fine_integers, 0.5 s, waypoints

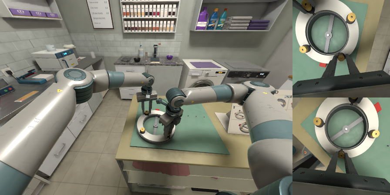R 434 -234 906, 0 0 -100, 40 -92 0, 26. L 635 -159 905, 0 0 -100, 5 100 0, 37. Base. Camera 141 -25 1418, 78 -20 -60, -26 -97 0
43418,-23401,90625,-30757,-6370,38,2563,63550,-15883,90525,755,31372,0,3720,0,0,0

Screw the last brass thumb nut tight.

43391,-23370,90703,-28532,13092,49,0,63533,-15900,90577,-17960,25784,41,3720,4,-5,-7
